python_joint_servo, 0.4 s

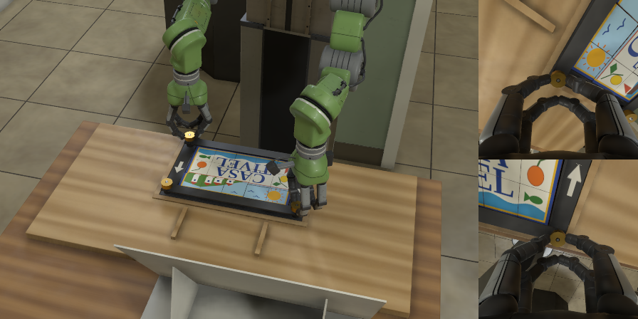R joints -17 -52 72 81 136 126 -141, 334 -120 56, 0 0 -100, 41 -91 0, 20, tips 18 -18 147, 18 18 146, -18 5 142, -18 -7 142. L joints 2 8 6 100 117 151 150, 473 213 55, 0 0 -100, -81 -58 0, 19, tips 19 17 146, 18 -18 146, -18 -4 140, -18 6 141. Torso joints 811. Base. Camera 1394 403 1004, -70 -26 -66, -35 94 1
right.servo_j([-0.299, -0.907, 1.251, 1.410, 2.368, 2.191, -2.466])
right.gripper.move(0.020)
right.move_thumb(0.018, -0.018, 0.147)
right.move_index(0.018, 0.018, 0.146)
right.move_middle(-0.018, 0.005, 0.142)
right.move_ring(-0.018, -0.007, 0.142)
left.servo_j([0.038, 0.142, 0.103, 1.743, 2.041, 2.643, 2.625])
left.gripper.move(0.019)
left.move_thumb(0.019, 0.017, 0.146)
left.move_index(0.018, -0.018, 0.146)
left.move_middle(-0.018, -0.004, 0.140)
left.move_ring(-0.018, 0.006, 0.141)
torso.move(0.811)
base.move(0.000, 0.000, 0.000)

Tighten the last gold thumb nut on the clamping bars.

right.servo_j([-0.351, -0.797, 1.097, 1.513, 2.315, 2.280, -1.554])
right.gripper.move(0.005)
right.move_thumb(0.019, -0.008, 0.144)
right.move_index(0.018, 0.005, 0.142)
right.move_middle(-0.018, 0.006, 0.143)
right.move_ring(-0.018, -0.007, 0.143)
left.servo_j([0.043, 0.140, 0.197, 1.627, 2.095, 2.579, 1.733])
left.gripper.move(0.004)
left.move_thumb(0.019, 0.002, 0.140)
left.move_index(0.018, 0.004, 0.137)
left.move_middle(-0.018, 0.003, 0.139)
left.move_ring(-0.018, -0.001, 0.139)
